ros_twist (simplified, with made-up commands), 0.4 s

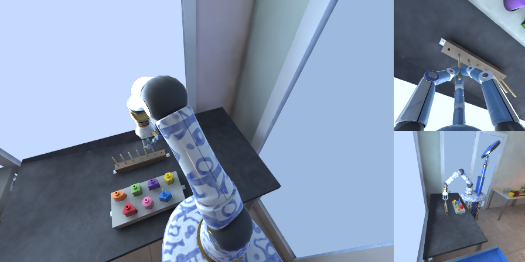R 554 96 144, 0 0 -100, 10 100 1, 1, tips 0 -8 146, 8 5 146, -6 3 146. Base. Camera 10 116 802, 59 -30 -75, -45 -89 0

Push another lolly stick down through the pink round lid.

twist: {linear: {x: -0.112, y: 0.047, z: 0.155}, angular: {x: 0.00, y: 0.00, z: 0.00}}
gripper: {position: 0.000}
thumb: {thumb_x: 0.000, thumb_y: 0.000, thumb_z: 0.000}
index: {index_x: 0.000, index_y: 0.000, index_z: 0.000}
middle: {middle_x: 0.000, middle_y: 0.000, middle_z: 0.000}
cmd_vel: {linear: {x: 0.000, y: 0.000}, angular: {z: 0.000}}
